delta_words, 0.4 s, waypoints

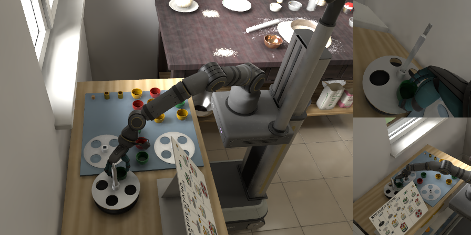R -135 1026 686, 15 97 -21, -85 1 -52, 45, tips 13 11 104, 18 69 105, 3 69 105. Base. Camera 1095, 5 72 69, 100 -8 0

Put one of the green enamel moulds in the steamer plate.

R down 3 close 15t500511499i500494500m500495499
